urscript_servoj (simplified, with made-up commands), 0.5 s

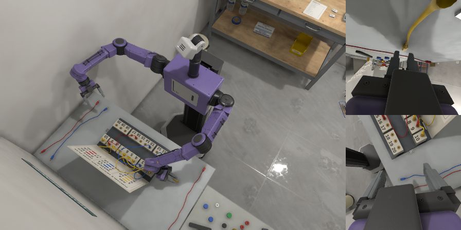R joints 116 86 75 87 -22 -111 -34, 475 -447 1091, 13 51 -85, 97 -26 0, 93. L joints 96 10 50 63 -44 -123 16, 552 233 889, -17 69 -70, -97 -24 0, 21. Torso joints 773. Base. Camera 829 405 2477, -36 -25 -90, -59 81 1
right: servoj([2.0223, 1.4976, 1.3100, 1.5244, -0.3840, -1.9331, -0.6014])
right: rq_move(1)
left: servoj([1.6677, 0.1726, 0.8728, 1.1053, -0.7729, -2.1469, 0.2742])
left: rq_move(197)
set_torso([0.773])
set_base([0.000, 0.000, 0.0000])

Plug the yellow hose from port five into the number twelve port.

left: servoj([1.6195, 0.1539, 0.8612, 1.0611, -0.8079, -2.1070, 0.2518])
left: rq_move(254)
set_base([0.000, 0.000, 0.0002])
